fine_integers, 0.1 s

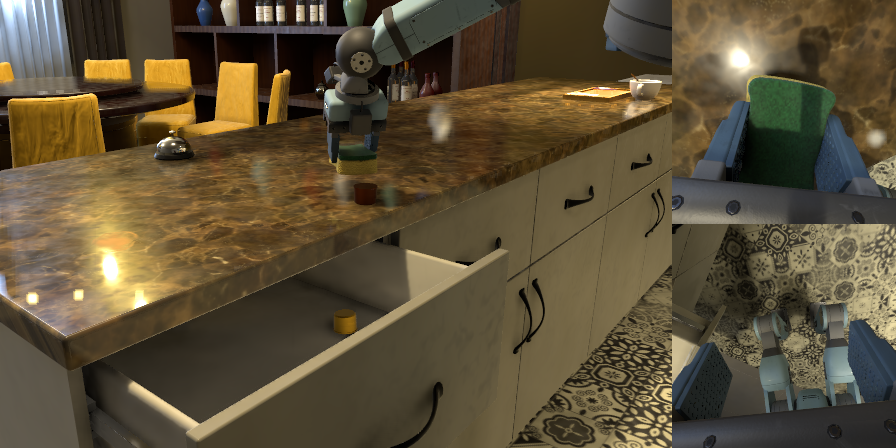R 589 8 243, 0 0 -100, 0 -100 0, 94. L 601 493 70, 33 5 -94, 13 -99 -1, 52. Camera -426 595 284, 95 -7 -32, -8 -100 -1
58936,792,24251,-31411,3,-13,9400,60091,49291,7040,-30621,-1941,-5304,5167

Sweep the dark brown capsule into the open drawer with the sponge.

58964,801,24224,-31413,5,-2,9400,62498,48244,4937,-30841,-1039,-5463,5000
